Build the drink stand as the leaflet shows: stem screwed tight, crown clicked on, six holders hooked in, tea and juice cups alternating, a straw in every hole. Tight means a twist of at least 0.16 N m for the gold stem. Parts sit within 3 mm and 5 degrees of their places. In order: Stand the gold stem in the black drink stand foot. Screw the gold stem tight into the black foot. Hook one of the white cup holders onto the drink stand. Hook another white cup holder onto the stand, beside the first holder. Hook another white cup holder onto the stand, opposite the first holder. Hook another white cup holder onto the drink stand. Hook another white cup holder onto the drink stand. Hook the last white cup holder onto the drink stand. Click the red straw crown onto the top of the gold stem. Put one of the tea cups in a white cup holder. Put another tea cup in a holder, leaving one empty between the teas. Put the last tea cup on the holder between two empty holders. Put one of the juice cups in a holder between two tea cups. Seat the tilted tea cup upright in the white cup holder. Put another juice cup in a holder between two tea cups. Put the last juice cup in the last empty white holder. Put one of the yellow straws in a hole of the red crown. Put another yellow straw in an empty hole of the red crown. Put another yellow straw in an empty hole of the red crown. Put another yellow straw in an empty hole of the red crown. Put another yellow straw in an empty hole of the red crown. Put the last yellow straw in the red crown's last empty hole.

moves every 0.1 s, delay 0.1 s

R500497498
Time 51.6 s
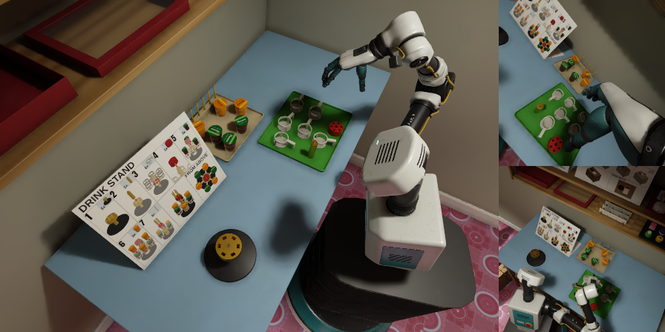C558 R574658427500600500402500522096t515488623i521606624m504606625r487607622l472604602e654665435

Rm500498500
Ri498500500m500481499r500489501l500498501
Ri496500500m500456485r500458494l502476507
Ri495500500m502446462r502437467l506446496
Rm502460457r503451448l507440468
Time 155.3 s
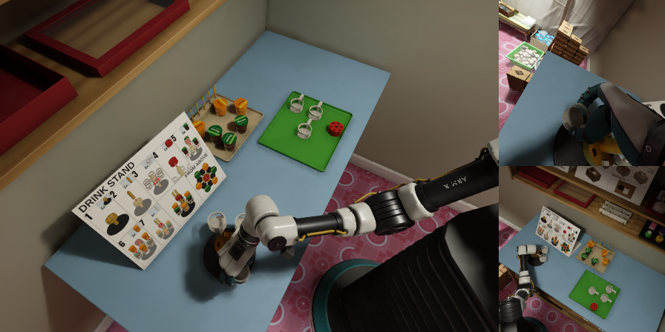C558 R491708295503600495428499430048t516512624i523575625m506576625r490543556l478542551e584665320

R501503499t499523496
hold
R501498499
hold
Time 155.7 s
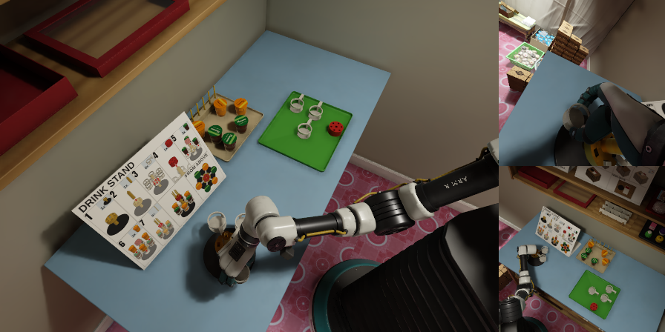C558 R491709295503600494428499431048t515512624i523575625m506576625r490543556l478542551e584665320

hold
hold
hold
hold
Rt499512499i500495499m501495499
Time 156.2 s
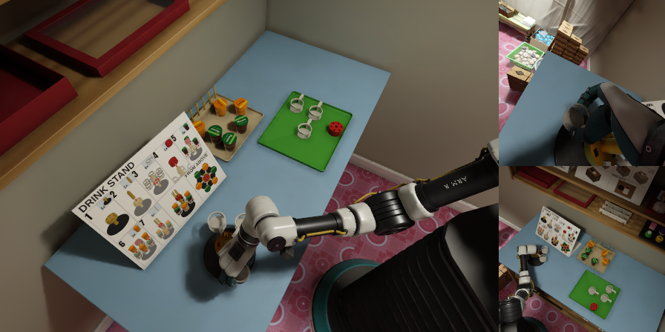C558 R491709295504600494428499431048t515512624i523575625m506576625r490543556l478542551e584665320

R501500500t501500500i500499500m500499500
R501499500t500498500i500502500m500502500
Rt500497500i500504500m500504500
R501497500t499492500i500513500m500512500r500499502l500499501
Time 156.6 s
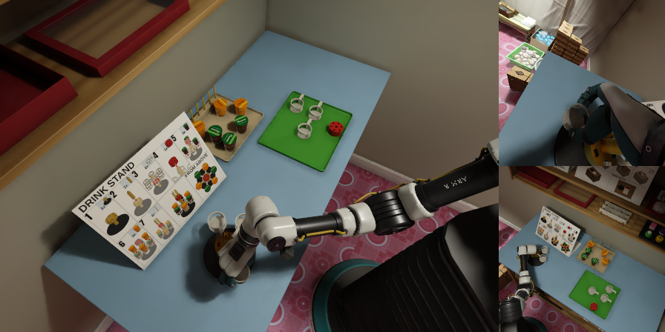C558 R491709295504600494428499431053t516509624i524577625m506578625r490543556l478542551e584665320

R501494500t499488500i500516500m500515500r500500504l501497503
R502486500t500493500i500511500m500510500r500499504l500499504
R504479502t500499500i500504500r500498506l500499503
R513477513500499499500r500498505l501499505
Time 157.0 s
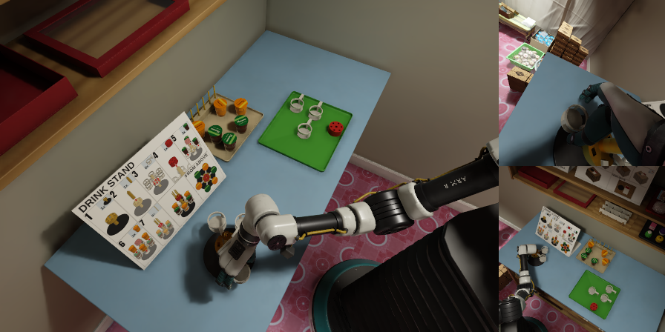C558 R491706295504600494428498431077t515500624i524592625m506592625r490542560l478540554e584665321

R523480525500498499500r500499504
R532486536500497499500l501500504
R537489541500497499500r500500502
R537492543500497499500r500500501
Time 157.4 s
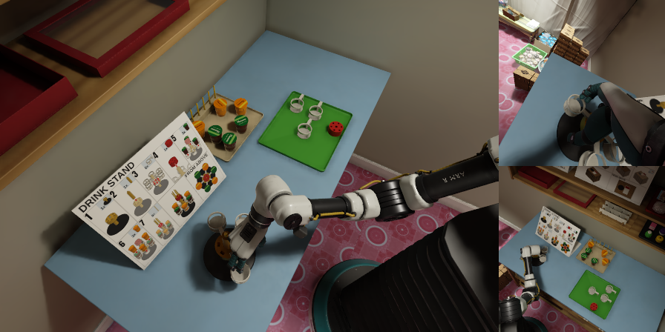C558 R501700306504600494430499429075t515501624i524592626m506592625r490540565l479539559e590668330

R535493544
R531496546501499500500
R528498549
R524500551501501500500
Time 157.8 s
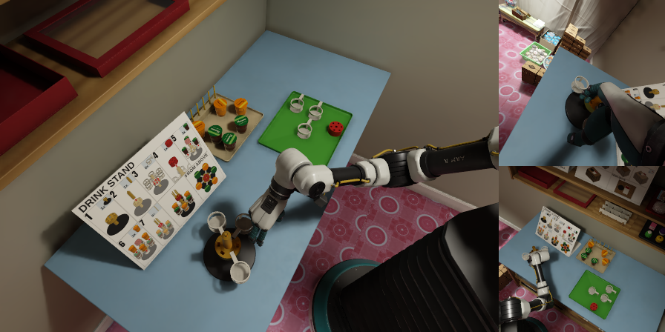C558 R514698324504600496432500427075t515501624i524592626m506592625r490540566l479539560e602668354

R520502553501503500500
R514505553501504501500
R510508554501505501500
R507510554501506501500
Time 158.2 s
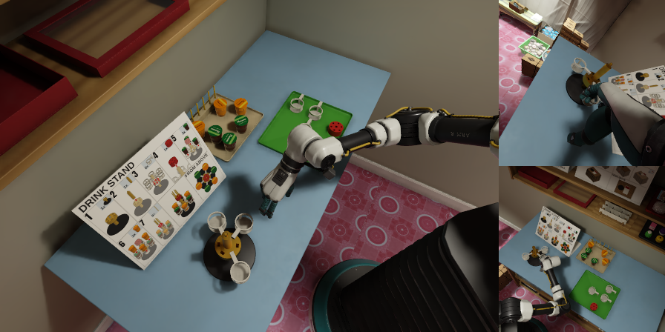C558 R521699345503600497429500430075t515501624i524592626m506592625r490540566l479539560e612654381

R505510555502506501500
R504510555502506502500
R504511554502506502500
R505511554502507501500
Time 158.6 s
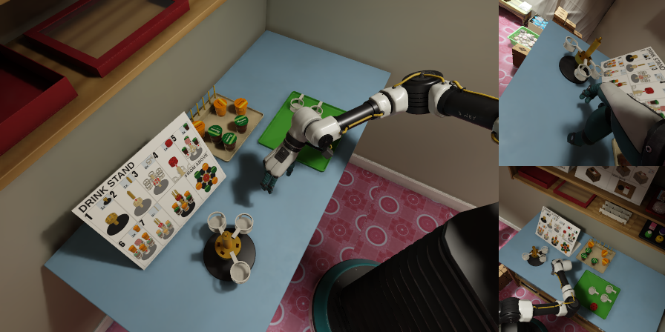C558 R522704368501600498423500436075t515501624i524592626m506592625r490540566l479539560e616636396

R507510554502507501500
R510509554502507501500
R514509553501507501500
R518508551501507500500
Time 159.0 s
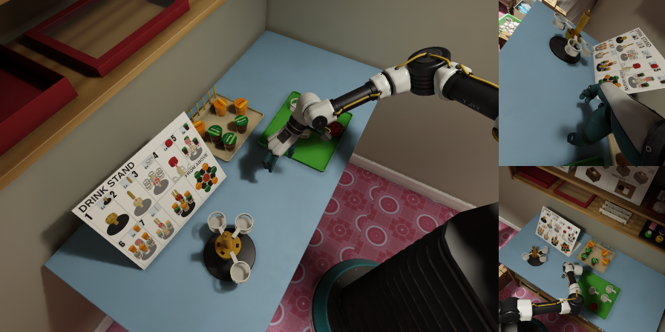C558 R525709390499600500417500444075t515501624i524592626m506592625r490540566l479539560e615623401

R521508550501508500500
R525507548500508500500
R528506547500508499500
R531504545500508499500
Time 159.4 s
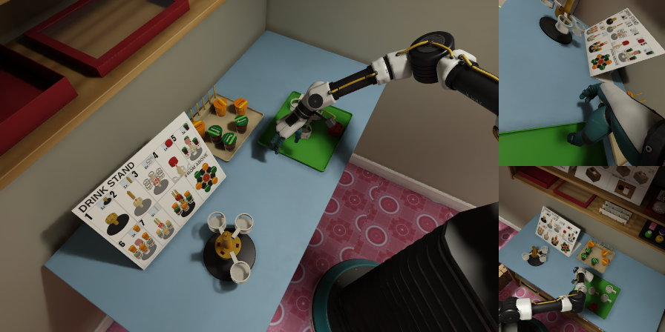C558 R534713411499600501412499453075t515501624i524592626m506592625r490540566l479539560e614615403

R533504544499508499500
R533504542499508500500
R531504538499508499500
R526502531500507499500
